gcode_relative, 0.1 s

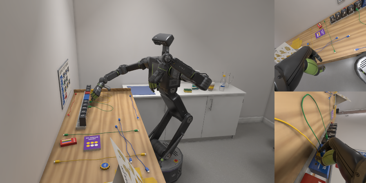R 612 -305 53, 67 -20 -71, 25 97 -3, 2, tips 17 35 125, 15 61 126, 7 45 63, -10 43 56, -22 42 51. L 378 364 336, -24 -1 -97, -97 10 24, 7, tips 15 -31 125, 16 -62 126, 6 -44 74, -10 -40 65, -22 -39 59. Base. Camera 1130 1360 781, -49 -80 -35, -86 51 3

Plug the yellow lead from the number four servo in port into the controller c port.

T1 G91 G1 X0.0 Y0.0 Z0.0 A0.0 B0.0 C0.0 S7.1
T2 G91 G1 X0.0 Y0.0 Z0.0 A0.0 B0.0 C0.0 S6.7
